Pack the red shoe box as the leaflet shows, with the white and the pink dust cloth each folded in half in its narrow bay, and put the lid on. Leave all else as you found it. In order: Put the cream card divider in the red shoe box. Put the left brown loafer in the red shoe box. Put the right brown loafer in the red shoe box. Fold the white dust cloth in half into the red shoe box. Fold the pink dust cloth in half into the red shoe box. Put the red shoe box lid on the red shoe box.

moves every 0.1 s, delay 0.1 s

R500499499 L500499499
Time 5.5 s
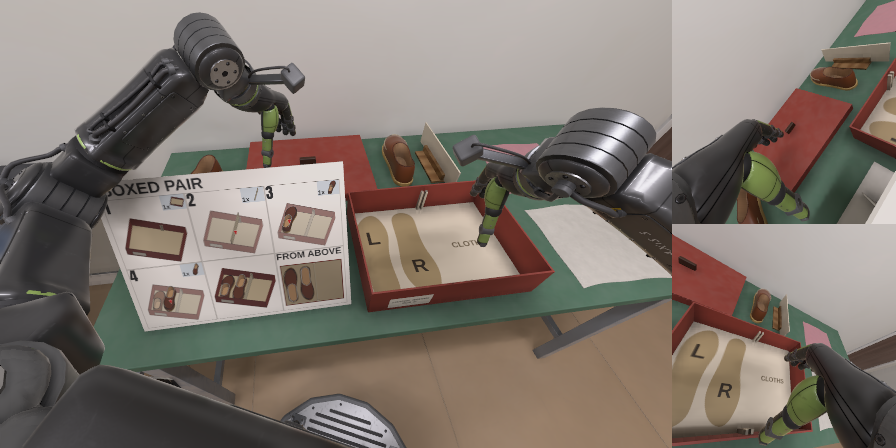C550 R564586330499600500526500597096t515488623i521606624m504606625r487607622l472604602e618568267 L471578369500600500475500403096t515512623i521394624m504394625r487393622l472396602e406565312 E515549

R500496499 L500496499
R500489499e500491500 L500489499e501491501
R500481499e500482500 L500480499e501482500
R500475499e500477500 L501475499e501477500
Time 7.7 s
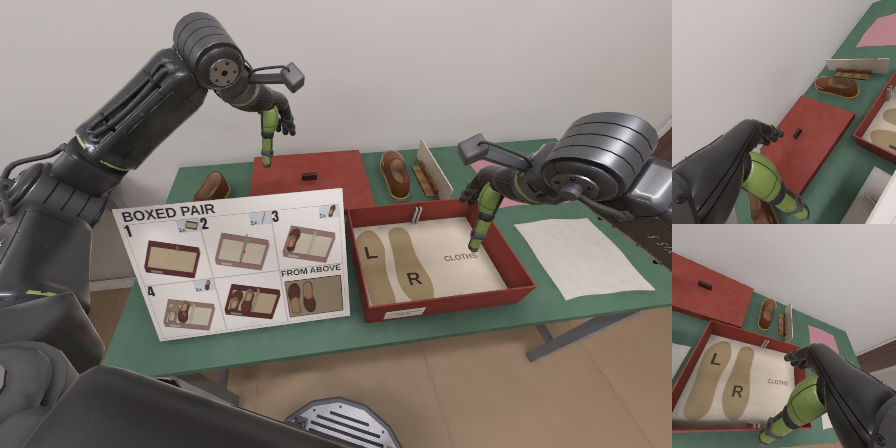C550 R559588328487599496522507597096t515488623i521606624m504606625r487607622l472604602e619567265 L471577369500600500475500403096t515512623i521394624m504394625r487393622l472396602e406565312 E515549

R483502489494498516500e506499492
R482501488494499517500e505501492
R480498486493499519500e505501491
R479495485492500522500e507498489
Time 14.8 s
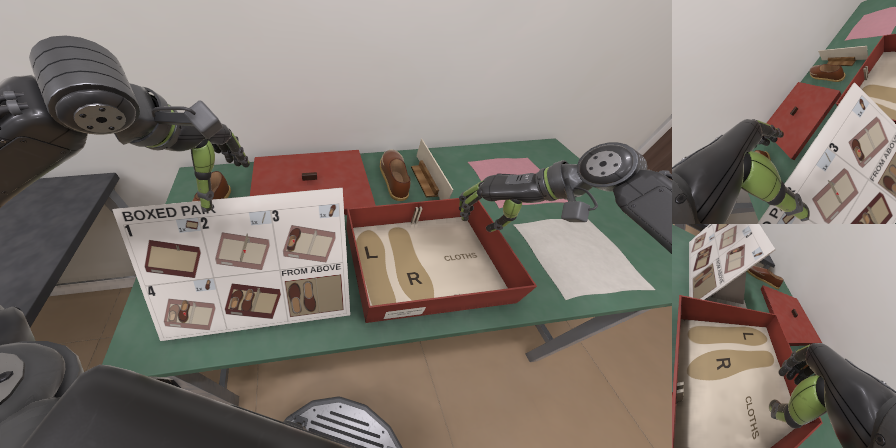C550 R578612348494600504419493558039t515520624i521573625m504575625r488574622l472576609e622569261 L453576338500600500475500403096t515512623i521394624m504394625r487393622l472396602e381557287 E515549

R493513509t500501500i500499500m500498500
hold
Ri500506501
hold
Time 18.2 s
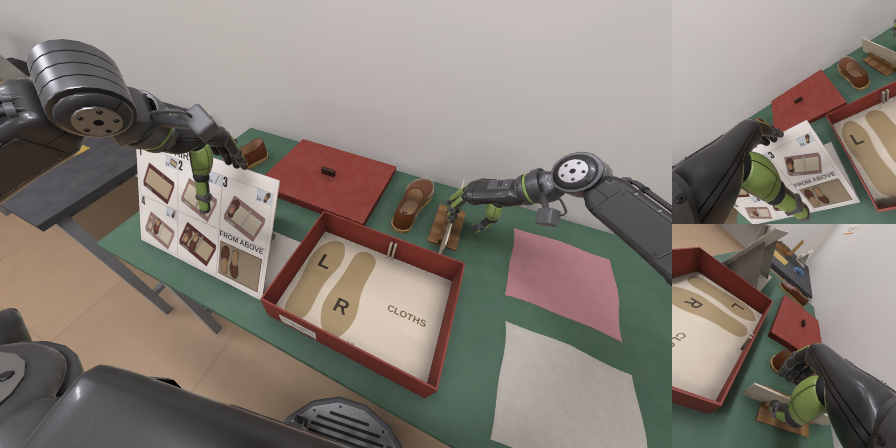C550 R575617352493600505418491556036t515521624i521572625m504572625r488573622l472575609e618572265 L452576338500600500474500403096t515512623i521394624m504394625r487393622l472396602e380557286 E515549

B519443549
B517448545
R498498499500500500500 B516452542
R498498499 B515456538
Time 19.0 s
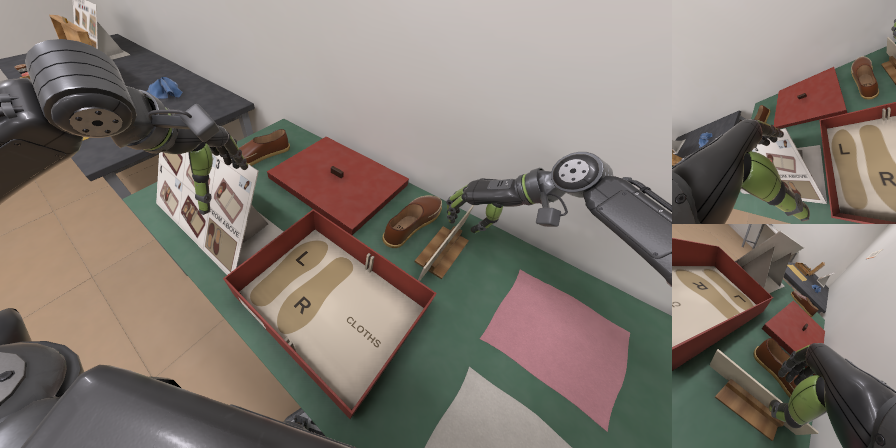C550 R574617351493600505418491556036t515521624i521572625m504572625r488573622l472575609e617572265 L452576338500600500474500403096t515512623i521394624m504394625r487393622l472396602e380556285 E515549

B505485513
B502492508
hold
hold
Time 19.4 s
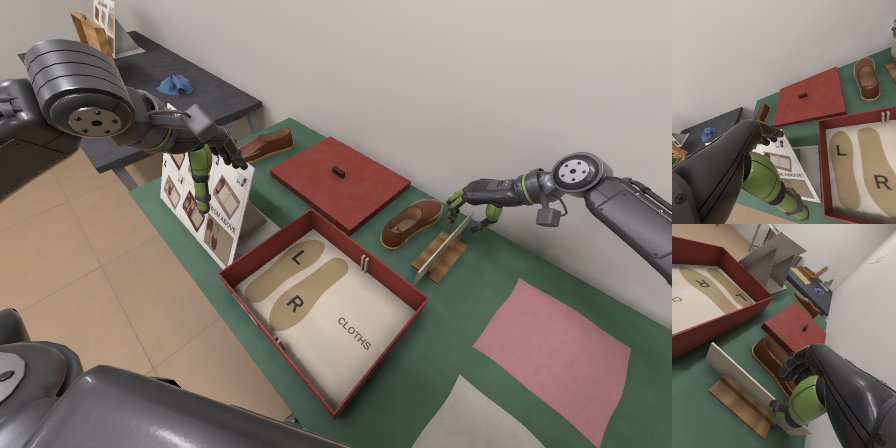C550 R574618351493600505418491556036t515521624i521572625m504572625r488573622l472575609e617572265 L452576338500600500474500403096t515512623i521394624m504394625r487393622l472396602e379556285 E515549

hold
hold
hold
R499513501
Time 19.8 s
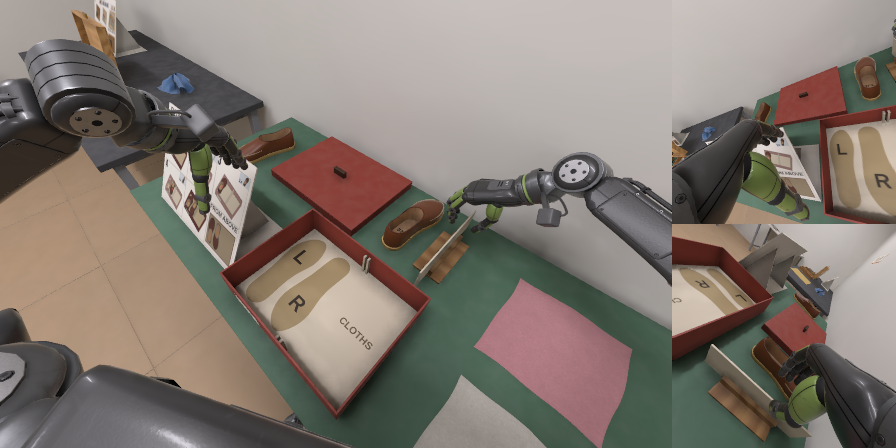C550 R575617351493600505418492556036t515521624i521572625m504572625r488573622l472575609e619572265 L452576338500600500474500403096t515512623i521394624m504394625r487393622l472396602e381556286 E515549

R496526502
R495534502
R496534502
R498530501
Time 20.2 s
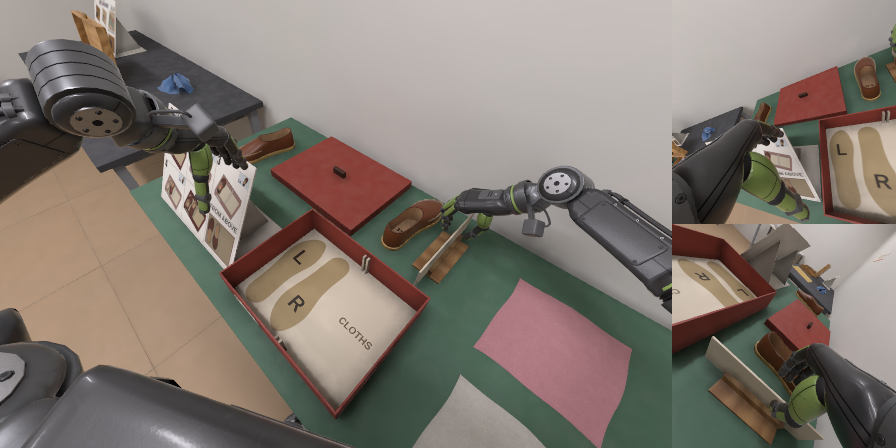C550 R573627352493600505418492556036t515521624i521572625m504572625r488573622l472575609e616576266 L452576338500600500474500403096t515512623i521394624m504394625r487393622l472396602e380556286 E515549

R500523499
R501511499
R501502499
hold
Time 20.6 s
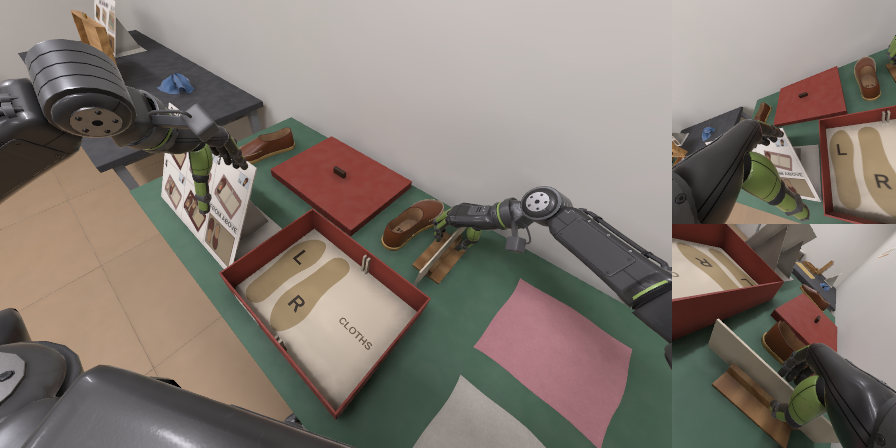C550 R573637353493600505418492556036t515521624i521572625m504572625r488573622l472575609e613581266 L452576338500600500474500403096t515512623i521394624m504394625r487393622l472396602e380556286 E515549

hold
Rt500505500i500495500m500495500r500495500l500494500
hold
Rt500505500i500495500m500495500r500495500l500494500
Rt500504500i500495500m500495500r500495500l500495500
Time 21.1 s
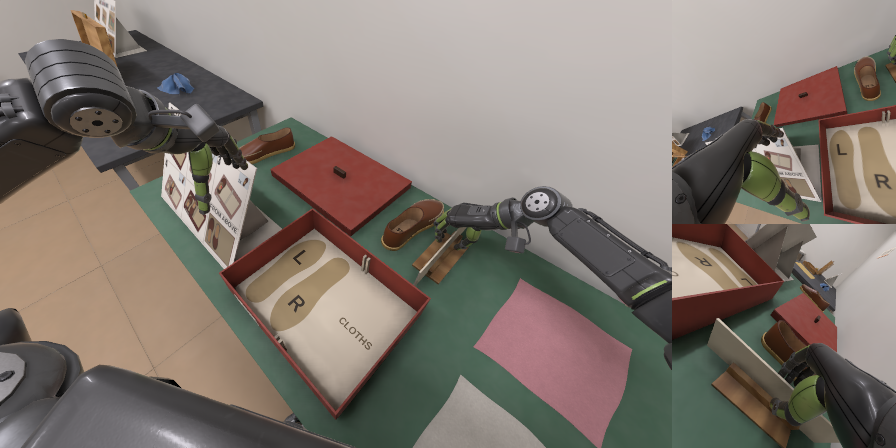C550 R573637353493600505418492556028t515525624i521568625m504568625r488569622l472570609e613581266 L452576338500600500474500403096t515512623i521394624m504394625r487393622l472396602e380556286 E515549

Rt500504500i500495500m500495500r500495500l500495500
Rt500504500i500495500m500495500r500495500l500495500
Rt500504500i500495500m500495500r500495500l500495500
Rt500504500i500495500m500495500r500495500l500495500
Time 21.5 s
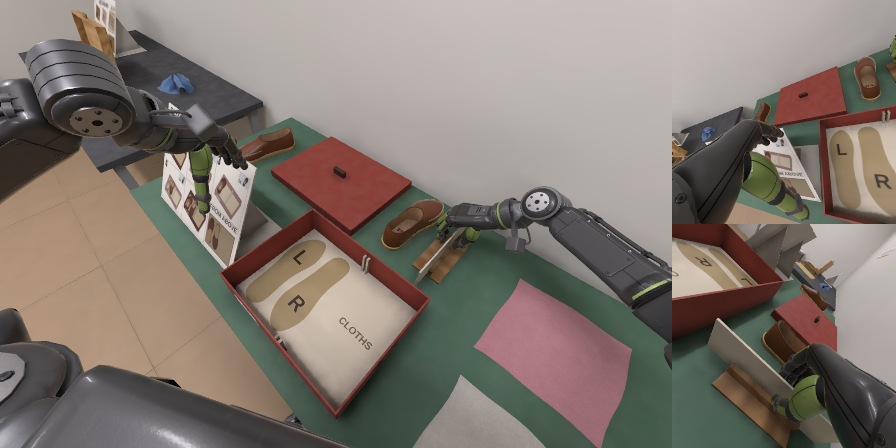C550 R573637353493600505418492556017t515530624i521562625m504562625r488563622l472564609e613581266 L452576338500600500474500403096t515512623i521394624m504394625r487393622l472396602e380556286 E515549

Rt500504500i500495500m500495500r500495500l500495500
Rt500504500i500495500m500495500r500495500l500495500
Rt500504500i500495500m500495500r500494500l501495500
Rt500504500i500494500m500495500r500494500l501495500
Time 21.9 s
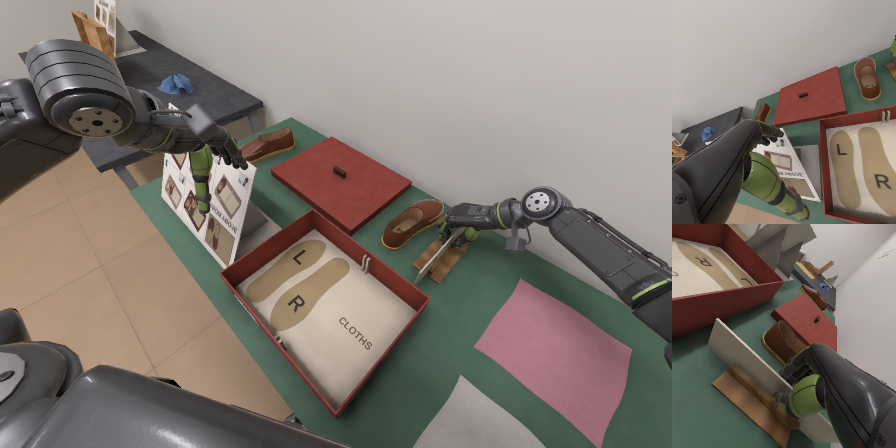C550 R573637353493600505418492556007t515534624i521556626m504556625r488557622l472558609e613581266 L452576338500600500474500403096t515512623i521394624m504394625r487393622l472396602e380556286 E515549

Rt500504500i500495500m500495500r500495500
Rt500501500i500498500m500499500r500495500l500496500
Rt500507498i500496498m500499499r500495500l500496500
Rt501514495i499493496m500498498
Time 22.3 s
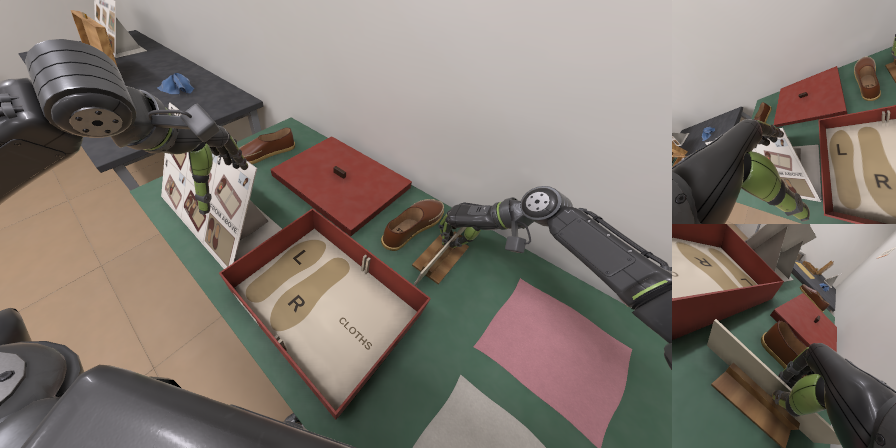C550 R573637353493600505418491556002t515536625i521553626m504552626r487550622l473553609e613581266 L452576338500600500474500403096t515512623i521394624m504394625r487393622l472396602e381556286 E515549

Rt501518493i499490495m500497498
Rt501516494r500498499
R500493499500500501500t501516494i499489496m500496498r501496498l500499500
R500483499
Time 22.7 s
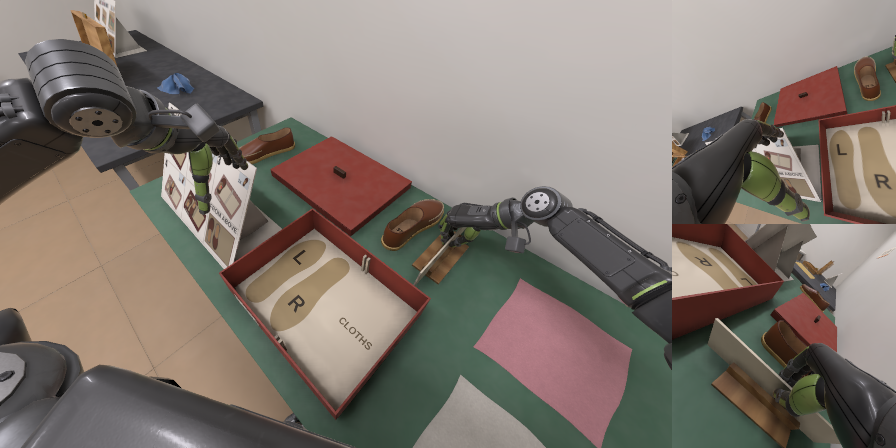C550 R573637353493600505418492556000t516538624i521553625m504551625r487548622l473550609e613581266 L452576338500600500474500403096t515512623i521394624m504394625r487393622l472396602e380556286 E515549

R500469499e507484501
R500456499
R495451496
R486454491
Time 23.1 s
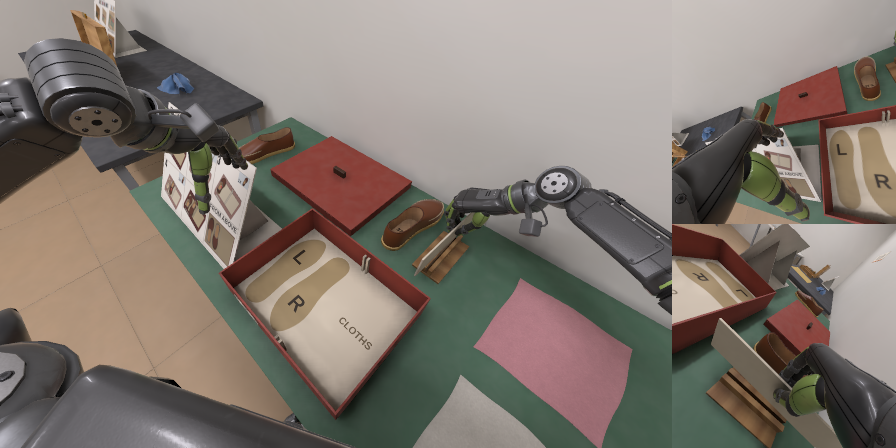C550 R572622353492600505418491556000t516538624i520553626m504551624r488547622l472549609e616575266 L452576338500600500474500403096t515512623i521394624m504394625r487393622l472396602e380556286 E515549

R473467485
R461484480
R454496476i500488496m501497499r500499499e501497500
R452499475
